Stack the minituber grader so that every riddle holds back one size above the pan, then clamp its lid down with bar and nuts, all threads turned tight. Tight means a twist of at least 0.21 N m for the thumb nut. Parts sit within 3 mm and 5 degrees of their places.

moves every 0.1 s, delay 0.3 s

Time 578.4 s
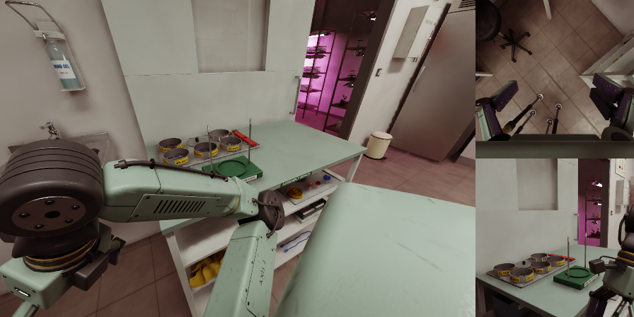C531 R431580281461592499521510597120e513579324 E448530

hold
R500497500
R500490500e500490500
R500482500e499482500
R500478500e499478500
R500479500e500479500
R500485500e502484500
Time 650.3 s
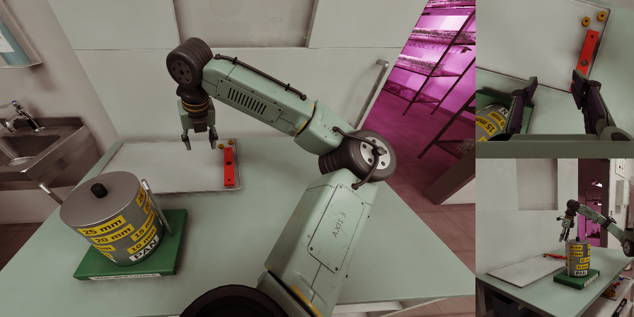C541 R471574362490595529595501530062e554550312 E497540

R524523536496510498500
R520522531496508498500
R514521522497505499500e496506505
R509520514498504499500
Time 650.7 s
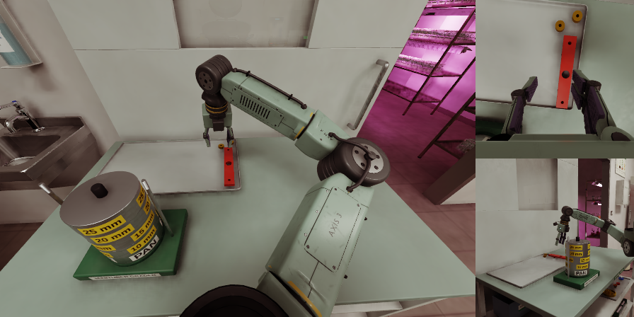C541 R483584379495597526599501514062e555555313 E497540

R503515506
R500511502
R499505500
hold
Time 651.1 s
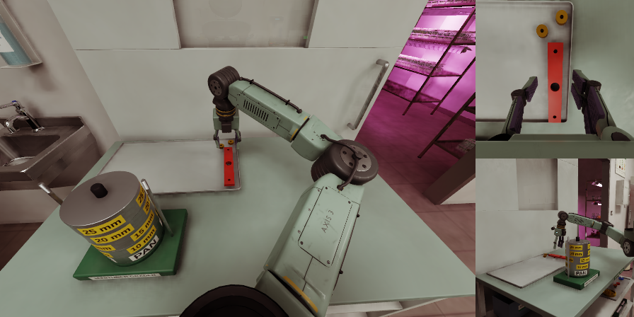C541 R489593387499598521600500506062e553559315 E497540

hold
hold
R500504500
R500508500500500501500
R500515500
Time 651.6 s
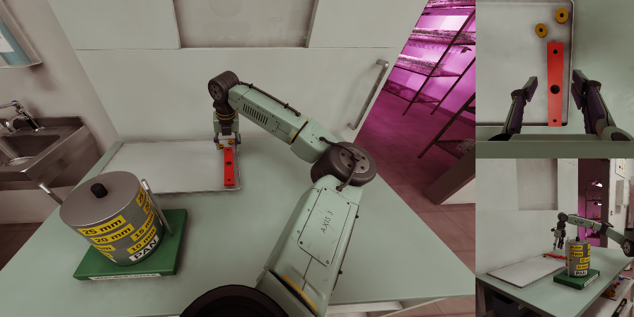C541 R489595387499598522600499506062e553560315 E497540

R500519500
R500520500
R500518500e504507498
R501515500
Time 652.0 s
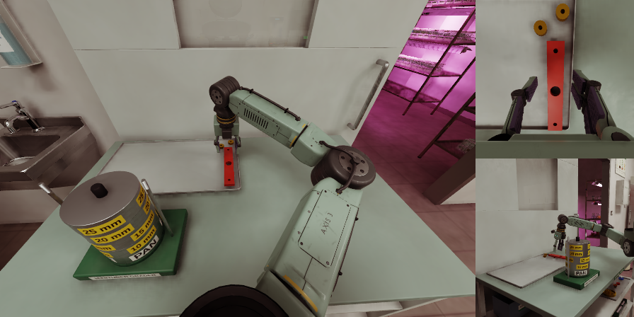C541 R489600387498598522600500506062e554563315 E497540

R500512499500500500460
R500509500500500500460
R500506500500500500460
R500502500500500500460
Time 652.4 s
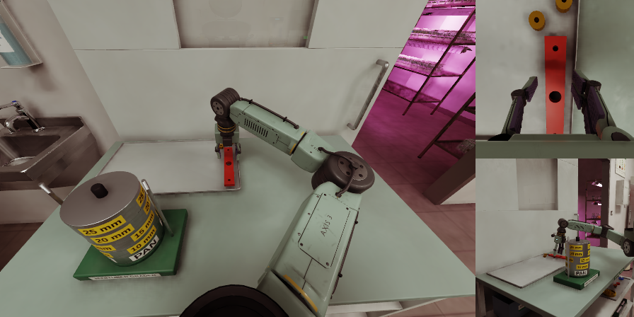C541 R489607387498598522600500506062e555566315 E497540

R500500500500500500460
R500500500500500500460
hold
hold
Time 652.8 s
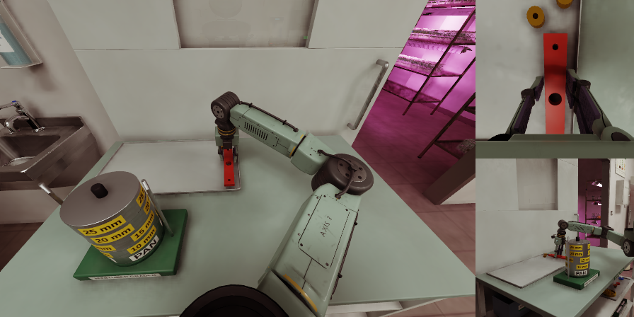C541 R489609387498598522600500506038e556568315 E497540

R500493500
R499484499
R496473495500498500500
R492465489500494500500e498482498
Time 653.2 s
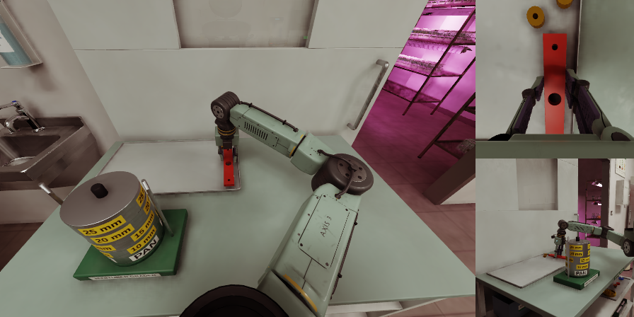C541 R489609387498598522600500506038e556568315 E497540

R487464480500489500500e500481496
R482466472500485500500e501486496
R478469467500483500500e500488497
R477471467499482500500e497488499
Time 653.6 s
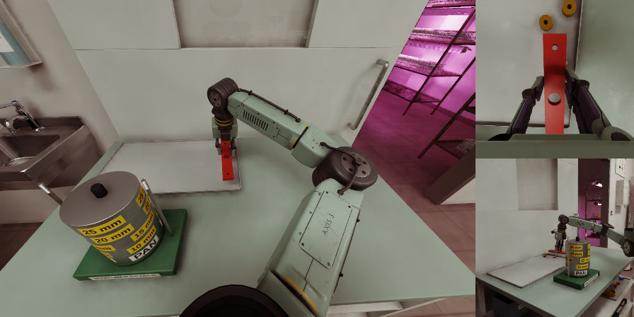C541 R486597384497598522599500512038e555563315 E497540

R477470466499481500500e495487500
R476469465499481500500e494488501
R477470465499482500500e492489503
R476470465499481500500e490488504
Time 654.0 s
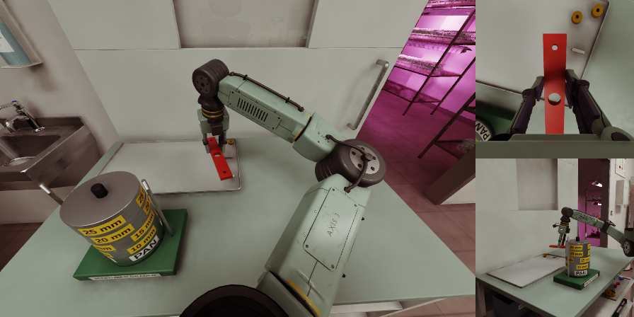C541 R477584370492597521593500537038e555557313 E497540

R476470465499481500500e488487505
R476470464500481500500e486487505
R476472464500481500500e484487506
R475471464499481500500e482486507
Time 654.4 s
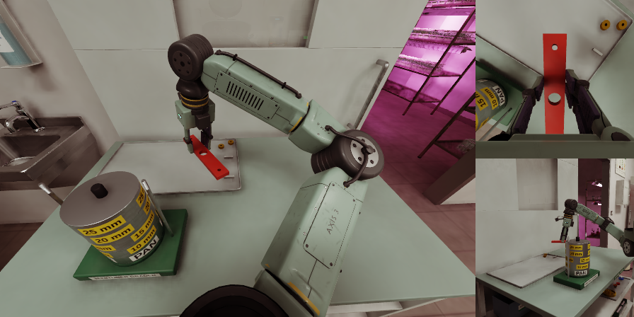C541 R467571355486598517579500561038e552552314 E497540

R476472464499482500500e480485507
R475474464499482500500e479486506
R475476462499482500500e477486506
R475477461499481500500e475486507
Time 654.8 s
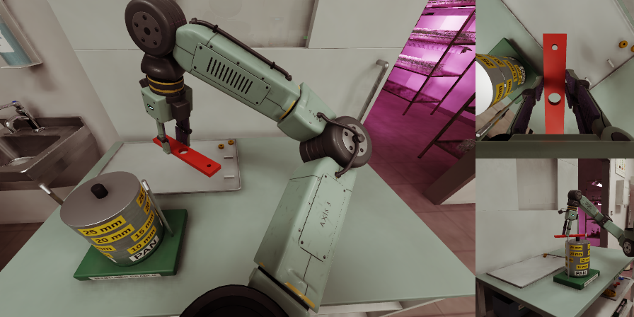C541 R457559339482598513559500581038e545546317 E497540

R475480462500482500500e475487506
R475484463500483500500e474487505
R477489463499484500500e475490505
R476491461499484500500e473491505
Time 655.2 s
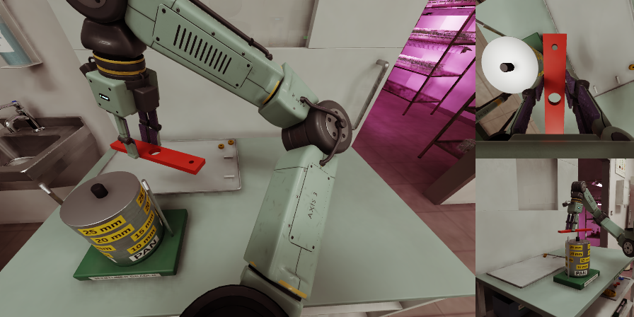C541 R446548323480598507534500594038e535539319 E497540

R477495462500484500500e473492505
R477498464500485500500
R477502472499489500500e467503510
R477504478499493500500e467507510
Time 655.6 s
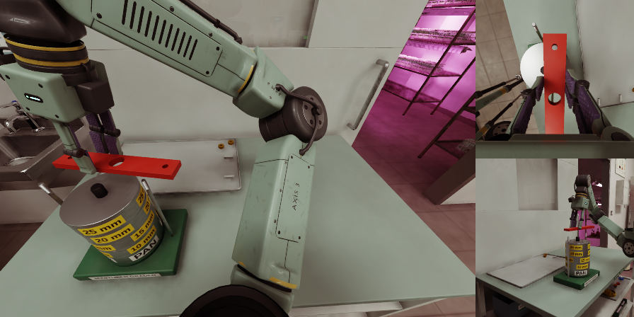C541 R435544306479598502511500599038e524534321 E497540

R481505487
R485504492500499500500
R492502497
R496501499
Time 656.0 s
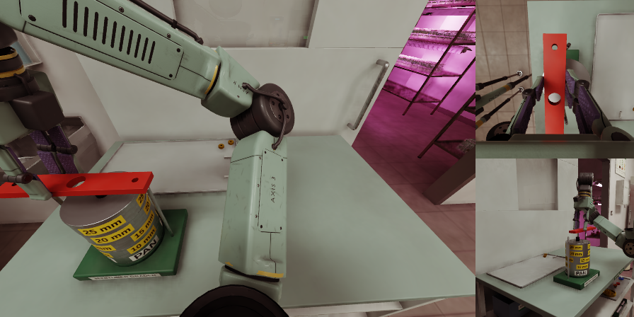C541 R426545295479598498496501600038e510534325 E497540

hold
hold
hold
hold
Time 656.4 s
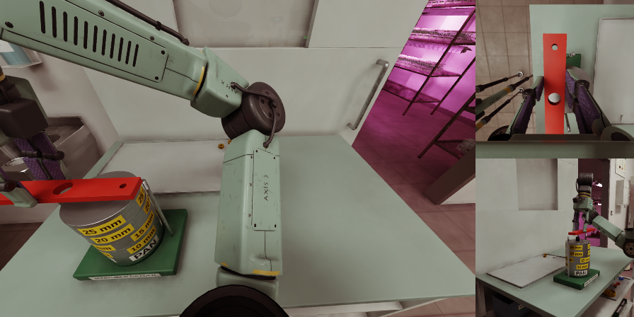C541 R422546293479598498496501600038e506534325 E497540

hold
R501500503
R501500507
R502501512500500501500
R503502516
R504503516e508506502
R503503514e507504501
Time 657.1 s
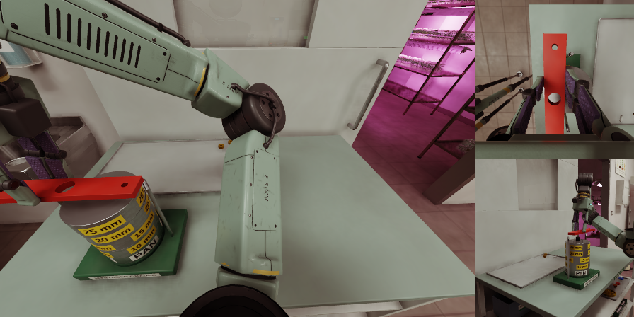C541 R422546295478598498495501600038e506534325 E497540

R502502509
R501502505
R500503502
R500504501
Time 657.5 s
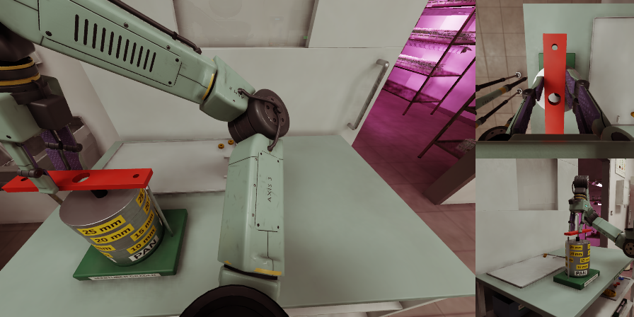C541 R424547301477597498495501600038e509537327 E497540

R501505500
R501504500
R500503500
hold
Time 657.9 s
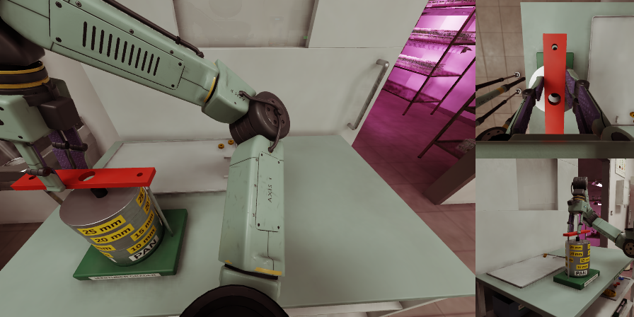C541 R424549303477597499495500600038e509539327 E497540

R500500500
hold
hold
R500501500
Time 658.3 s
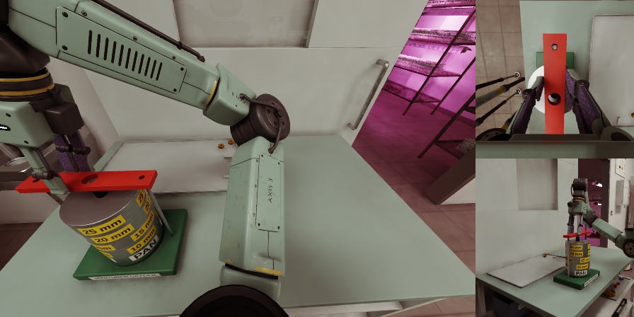C541 R424550303477597498496501600038e510540328 E497540

R500504500
R500508500
R500510500
R500511500e505505502
R500510500e505503501
R501509499
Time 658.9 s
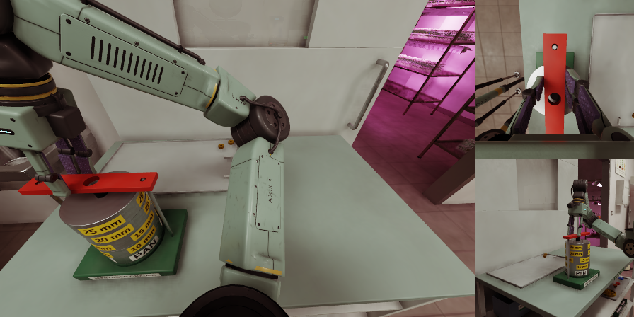C541 R424553303478597499496500600038e510541328 E497540

R500507499
R500504500
R500502501
hold
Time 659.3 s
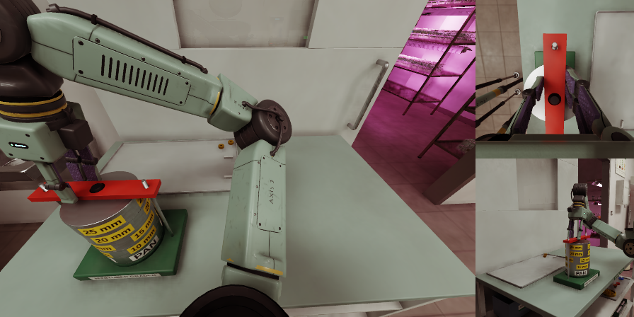C541 R424557303477597498496501600038e512543329 E497540

hold
R500500500
hold
R500501500500499501512
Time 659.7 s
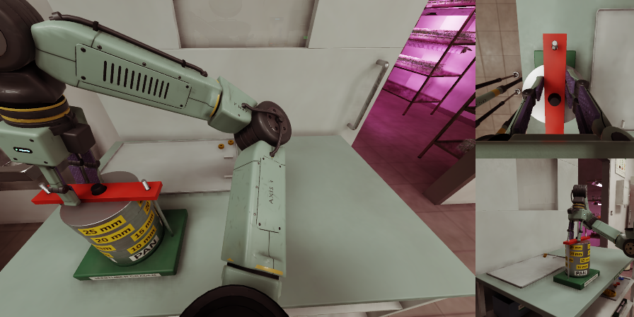C541 R424559303478598499496500600038e512544329 E497540

hold
R500500500500500501500
hold
R500499500
R500494500
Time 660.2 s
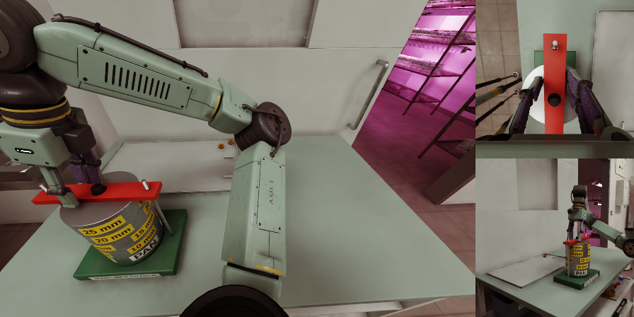C541 R424559303477597499495500600049e512544329 E497540

R500487502500501500494
R502482511500507501500
R505482521501513501500e511488493
R509490535501521502500e521491492
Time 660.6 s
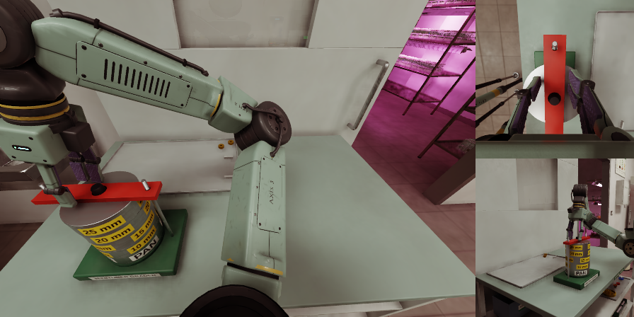C541 R424557303477597499495500600050e512544329 E497540

R512501546502528504500e528498492
R516510550502531505500e533503492
R519514551502532505500e532505492
R522516548501532504500e529507493
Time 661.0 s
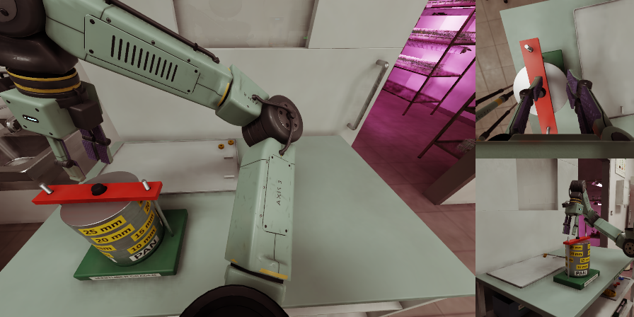C541 R427552314475597505519500598044e516540327 E497540

R523518547499531503500e525507493
R524520546498531503500e523507493
R525521545498530503500e520506493
R525522545498530503500e518507494
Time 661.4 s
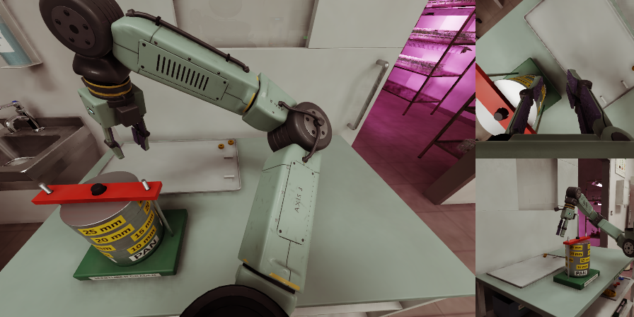C541 R435558336475595519562501578044e529542324 E497540

R525522545498530503500e516508495
R526523544498529504500e512508497
R526522544498529504500e510509498
R524521543498528504500e506507499
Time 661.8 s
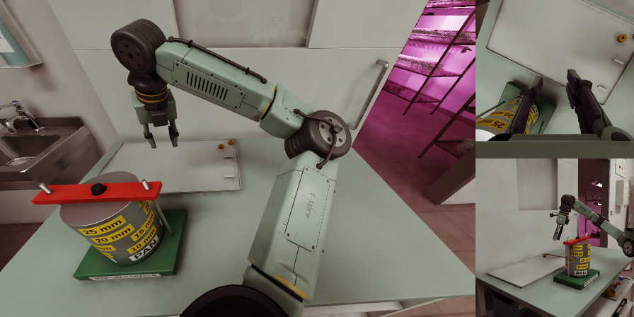C541 R446567355480595525590507543044e538545321 E497540

R524522544498528504500e503508501
R524522544497527504500e499508504
R523521544495526503500e494508506
R523521544492526502500e486507510
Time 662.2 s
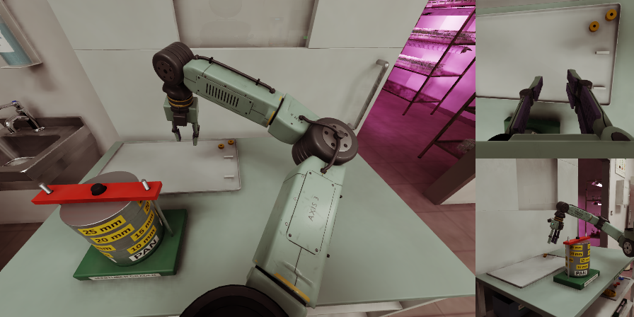C541 R457577375486595529599514501044e542549320 E497540

R523522544490527502500e480508513
R522521543488526501500e471507516
R522521541486525499500e460508519
R519519536487522498500e455506517
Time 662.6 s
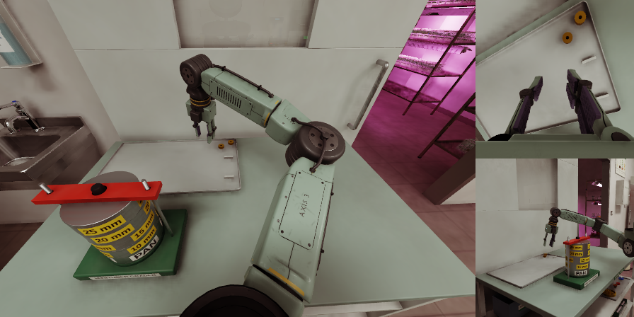C541 R468586394493597523591516461044e539553323 E497540

R514517528490517498500
R508513517494511499500
R503510508497505499500
R501507503
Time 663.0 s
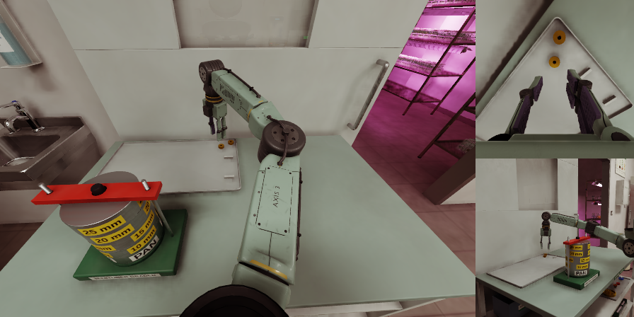C541 R478595410499600504571504429044e523556330 E497540

hold
hold
R499500500500500500500
hold
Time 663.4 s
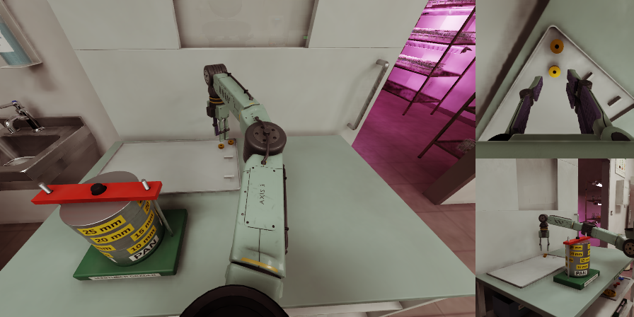C541 R479599414500600500565500424044e514558333 E497540

hold
hold
R500503500
R500508500
R500514500
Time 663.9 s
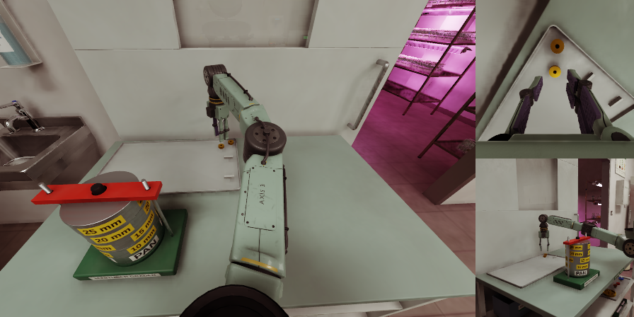C541 R479599414500600500565500424044e514558333 E497540

R500519500
R500520500
R500519500
R500515500
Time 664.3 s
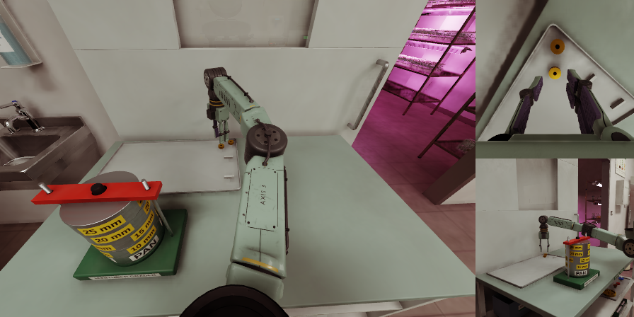C541 R479602414500600500565500424044e515560333 E497540

R500512500
R500507500e503500499
R500505500
hold
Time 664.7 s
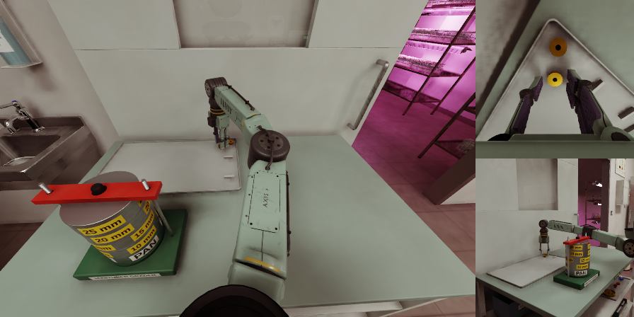C541 R479610414500600500565500424044e517564334 E497540

hold
R500500500
hold
R500500500500500500460
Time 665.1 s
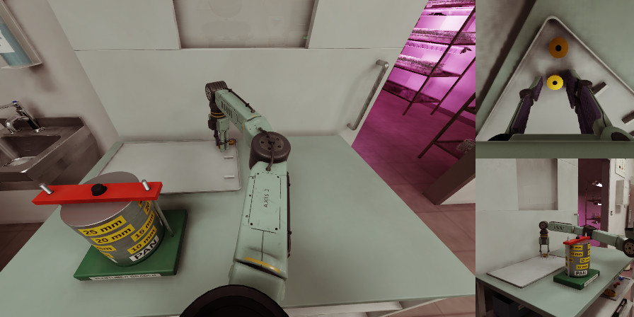C541 R479613414500600500565500424044e518565334 E497540

R500500500500500500460
R500500500500500500460
R500500500500500500463
hold
hold
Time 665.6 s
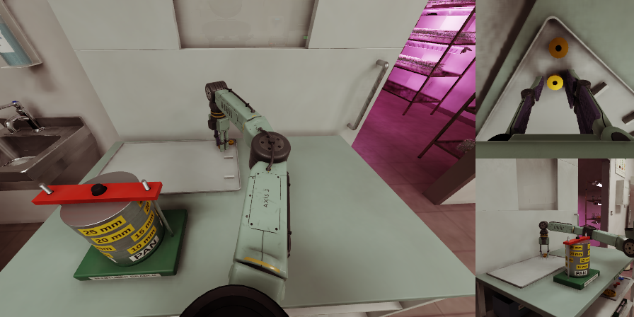C541 R479613414500600500565500424037e518565334 E497540

hold
hold
hold
hold
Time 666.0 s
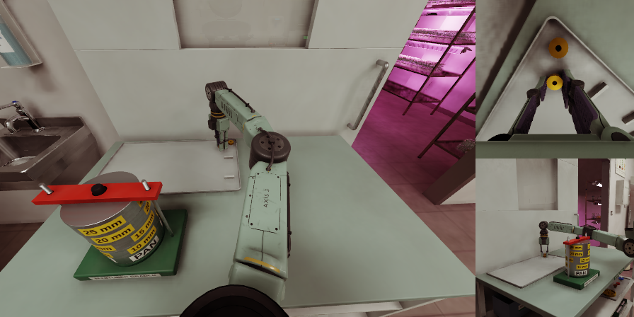C541 R479613414500600500565500424026e518565334 E497540

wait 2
R500495500
R500489499501499500500
R499481492504496500500
R498476485507492500500
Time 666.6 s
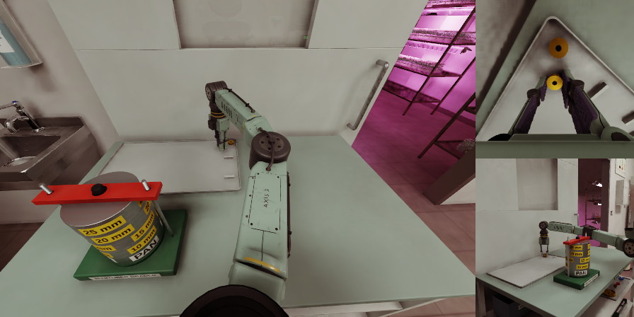C541 R479613414500600500565500424026e518565334 E497540

R497473475510487501500
R496474466513482501500e550487477
R496474458514479499500e549485473
R495473454513477498500e542487473
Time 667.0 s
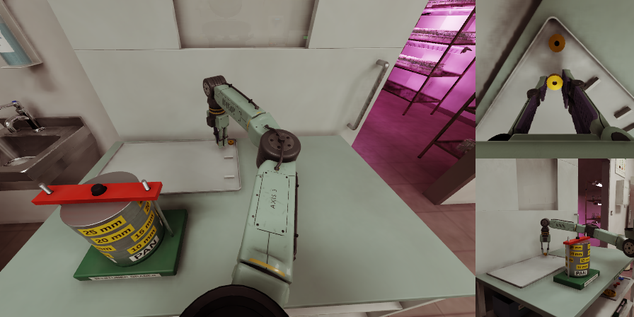C541 R479606411500600506570504429026e525562331 E497540

R494472452510475497500e534489475
R494473452506476496500e524489479
R493473450504476494500e518486481
R494472451502476493500
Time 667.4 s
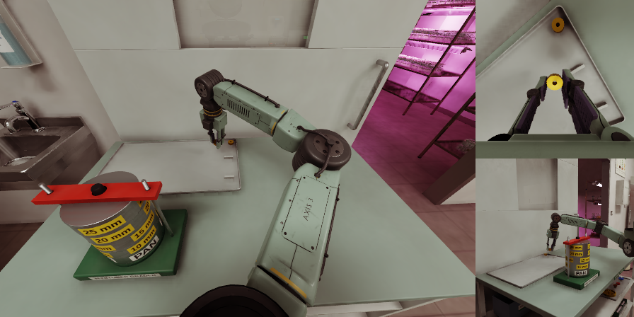C541 R476594394497596527588515455026e545556320 E497540

R494472450501475493500
R494473452500476494500e507489489
R494473451500476493500e505488490
R494473452500476493500e503489492
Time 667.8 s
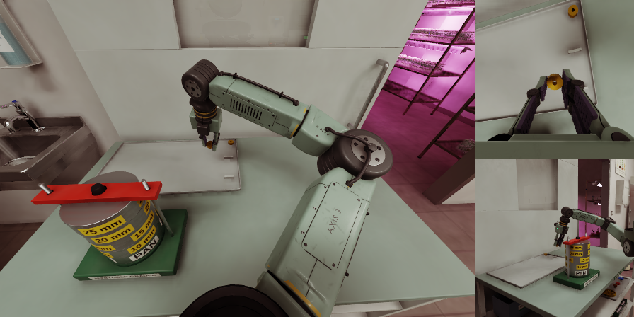C541 R474582372494594533599510490026e554550312 E497540

R494473452500476494500e501490493
R494472451500476494500e499490495
R494472451498475493500e495489499
R493473452496476493500e490488503
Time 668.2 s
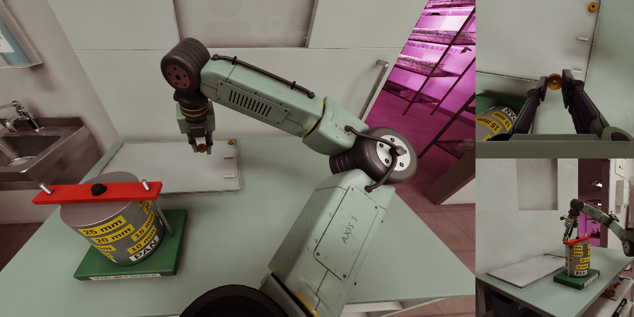C541 R471571351492594532597500525026e557546307 E497540

R493473452493476493500e486487505
R494473451491476492500e482485507
R494476455490478493500e480484507
R493479459490480493500e479484507
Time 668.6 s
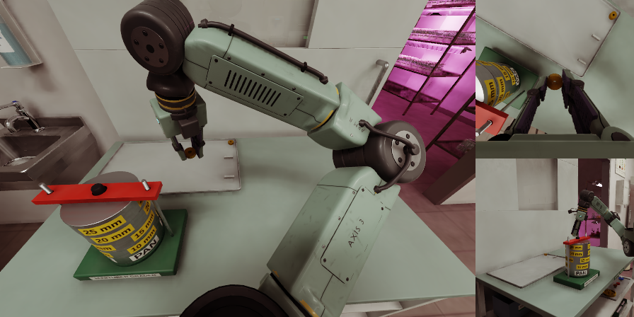C541 R469559331490596528581492557026e555541306 E497540

R489486467491485494500e478485507
R485493474491491495500e478487507
R485499482492496496500e482490506
R486503488494499497500e486492504
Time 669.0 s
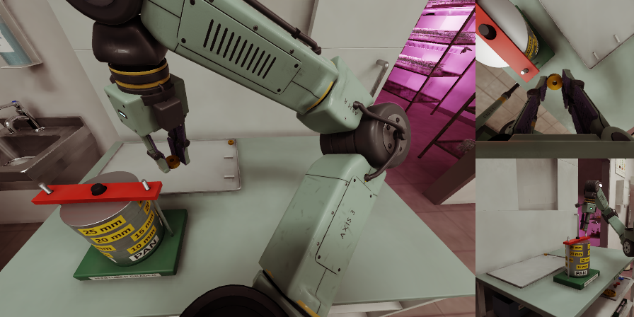C541 R466549311494599513558493581026e547534308 E497540

R491503493496500499500
R495502496
hold
hold
